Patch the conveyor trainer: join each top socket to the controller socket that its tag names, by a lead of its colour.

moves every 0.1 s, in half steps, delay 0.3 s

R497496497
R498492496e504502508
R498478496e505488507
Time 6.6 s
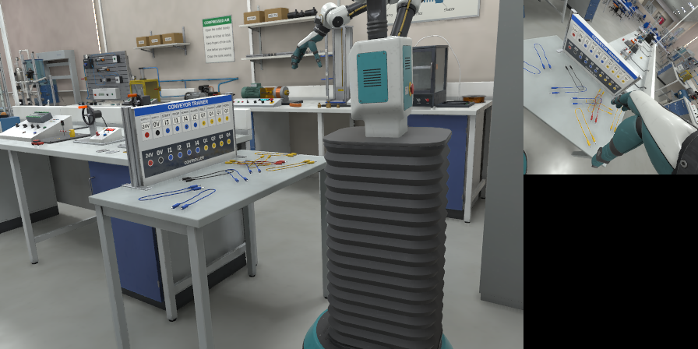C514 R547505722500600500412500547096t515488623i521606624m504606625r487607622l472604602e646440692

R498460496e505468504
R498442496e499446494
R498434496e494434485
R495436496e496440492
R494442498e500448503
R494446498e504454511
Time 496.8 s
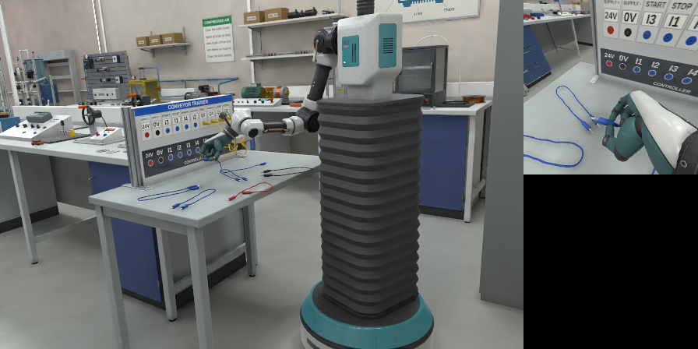C514 R440593687471584455418502557001t518535606i519556608m506545562r490543556l478542550e548562726

R504494547495542491500t501510495i500491495
R504496547495544491500t501506497i500494497
R503494544496542492500t501505498i501495498
R503496544497542495500
R502494542497542495500i501495497
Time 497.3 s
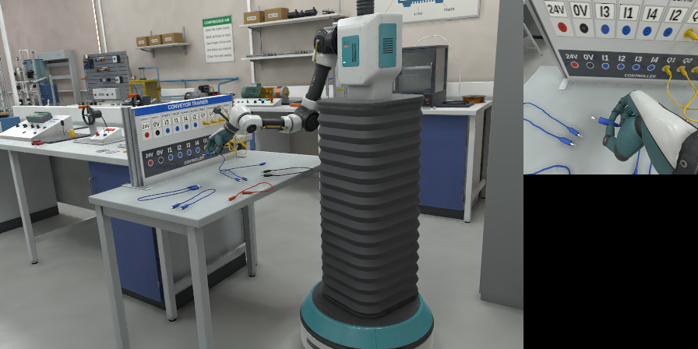C514 R441591699464585461442512581001t517535606i519556607m506545562r490543556l478542550e547561729

R503496544498544496500
R503494544498544496500
R503496544498542496500
R502494545500544497500
R502494545501544498500
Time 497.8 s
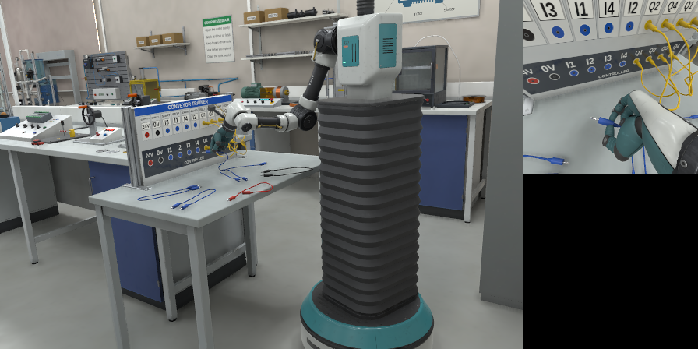C514 R441591710456586473474517595001t517535606i519556608m506545562r490543556l478542550e543560729

R502494545500544500500
R502494545500542500500
R502494548502542501500
R500494551503544500500
R496494553501544498500
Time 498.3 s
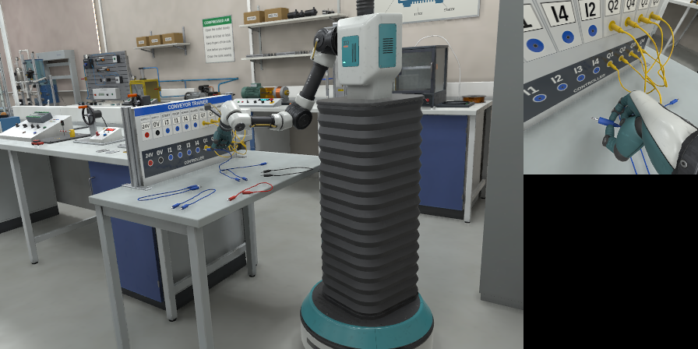C514 R440591722450586489509518598001t517535606i519556608m506545562r490543556l478542550e537558729

R492500555500544497500
R487518561494538495500
R482536567489532491500
R477538566486522492500
R478528556487512494500t500507496i501494497
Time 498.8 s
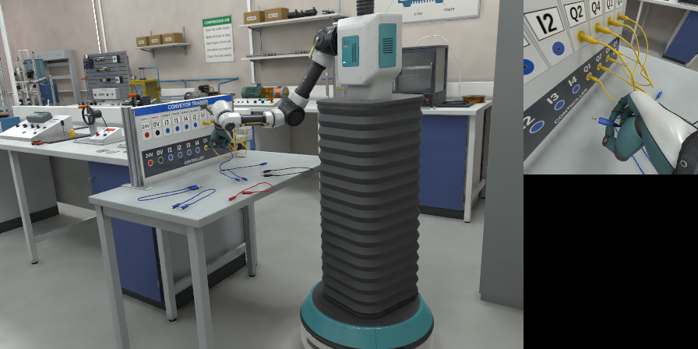C514 R439591735450587507543517589001t517535606i519556608m506545562r490543556l478542550e530554730

R486514533t501509496i502492496
R496502515496502499500t501510495i502491495
Rt501506497i501494497
R503494500500500500500
hold
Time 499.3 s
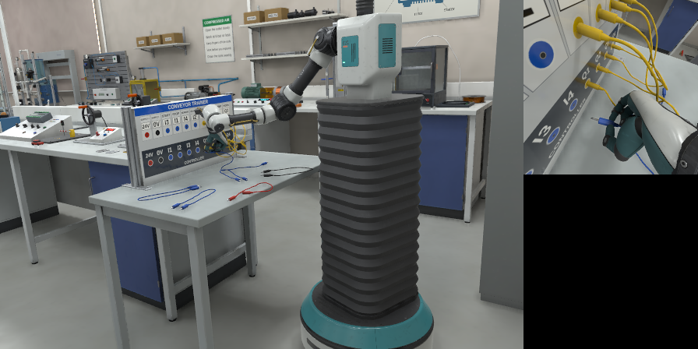C514 R434598748456589505555523580001t517535606i519556608m506545562r490543556l478542550e522548733

hold
hold
R496494512502506501500
R490492522503512503500
R479492529502512501500
R476496524
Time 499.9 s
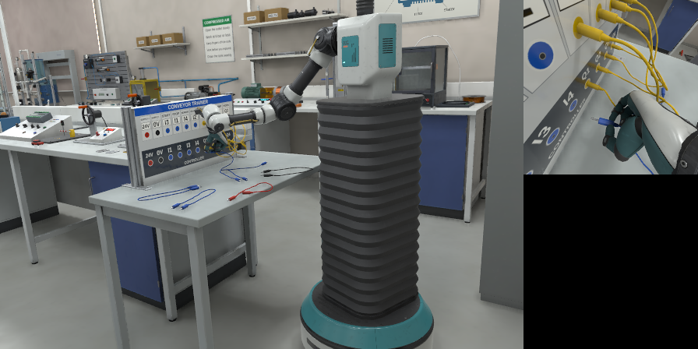C514 R434598748456590505556523580001t517535606i519556608m506545562r490543556l478542550e522547734

R475496518
R482496513
R491494508
hold
hold
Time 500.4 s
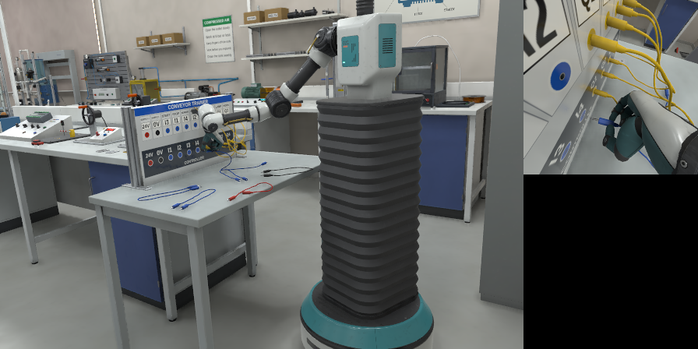C514 R430598754456589508560522577001t517535606i519556608m506545562r490543556l478542550e516543731

hold
hold
R500496500
R496496502
R493496505
R493496505
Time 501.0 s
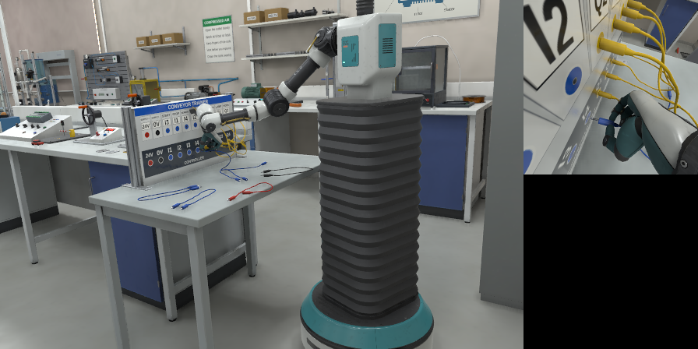C514 R428598755456589509560522577001t517535606i519556608m506545562r490543556l478542550e514542730

R496496505
hold
hold
R503494500
hold
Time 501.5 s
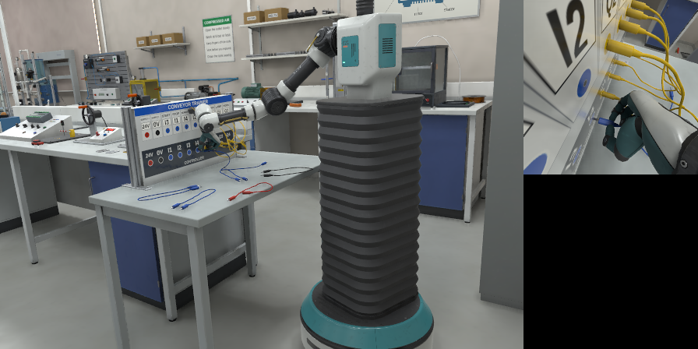C514 R426598756456589508560522577001t517535606i519556608m506545562r490543556l478542550e512541729

hold
hold
hold
R503494500
hold
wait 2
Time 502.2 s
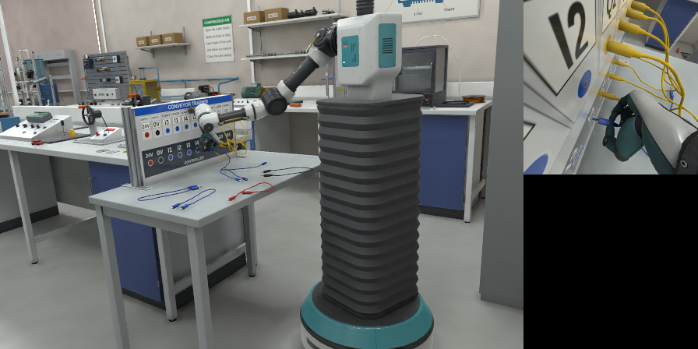C514 R426598756456589509560522577001t517535606i519556608m506545562r490543556l478542550e512541729

R501496498
R498494499500500503500
R497494497502500504500
R497494500503502505500
R496496502507502508500t501507497i501493497
R492496504508504512500t501509496i501492496
